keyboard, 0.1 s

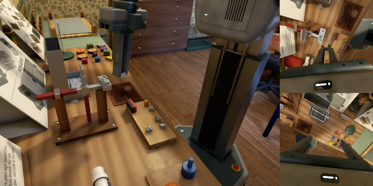R -226 105 866, 0 100 0, -66 0 75, 128. L -49 255 503, -9 99 -11, 64 14 76, 17. Base. Camera 452, 2 55 84, 100 -3 0

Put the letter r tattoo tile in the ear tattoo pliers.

L> a10 f3 w5 e4 x17
